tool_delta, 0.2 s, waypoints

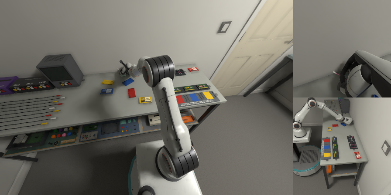R -254 599 803, -76 61 21, 27 1 96, 0, tips 24 58 154, 27 74 156, 9 64 89, -15 61 79, -31 60 72. Base. Camera 636, 0 78 63, 100 0 0

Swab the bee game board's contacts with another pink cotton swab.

R499500500500500500500t500504497i500497498m500499500r500500500l501500500 B500500500
